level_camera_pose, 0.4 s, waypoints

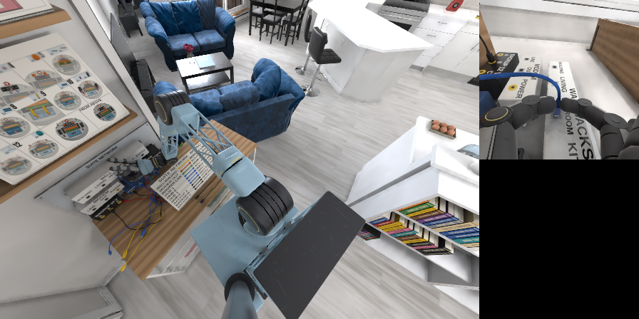R -674 818 409, -83 -9 -55, 8 -100 4, 5, tips 0 -17 158, 30 126 155, 0 11 160, -30 126 156. Base. Camera 1898, 0 84 54, 100 0 0
R332705352417491445508400504005t500500500i500500500m500500500r500500500 B500500500

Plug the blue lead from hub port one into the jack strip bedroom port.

R330705353417491445508400504000t500507496i500500501m500488493
